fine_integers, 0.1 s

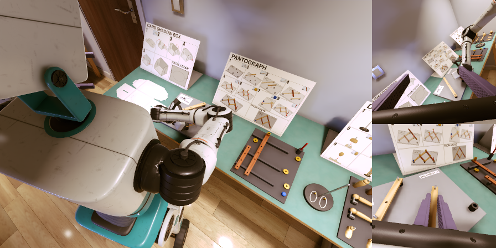R 482 -167 59, 51 -64 -57, -79 -62 0, 17. L 355 251 393, 49 -85 -19, -85 -42 -32, 128. Base. Camera -57 -305 835, 52 22 -82, 32 -95 -4
48227,-16723,5903,22284,-10806,11624,1678,35521,25059,39259,16430,-13491,16476,12800,0,0,0

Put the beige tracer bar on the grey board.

48226,-16724,5103,22293,-10802,11622,0,35520,25058,39258,16449,-13479,16494,12800,-1,1,3
